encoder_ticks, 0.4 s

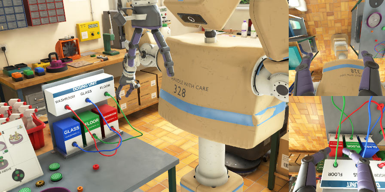R joints 14 140 -116 137 14 -22 67, -50 -622 1101, 1 -42 -91, 100 2 0, 30, tips 0 -24 146, 0 23 147. L joints 165 -10 -147 68 -4 94 -59, 340 65 1463, 0 0 -100, 0 -100 0, 126, tips 0 75 146, 0 -74 147. Torso joints 670. Base. Camera 820 631 1660, -59 -73 -35, -76 65 -7
2202,3641,724,3604,2204,1801,2815,30,0,-24,146,0,23,147,3927,1933,373,2823,2008,3118,1372,126,0,75,146,0,-74,147,670,0,0,2048

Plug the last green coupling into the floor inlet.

2203,3650,696,3597,2226,1821,2796,48,0,-34,146,0,33,147,3927,1933,373,2821,2008,3120,1372,126,0,75,146,0,-74,147,669,0,0,2048
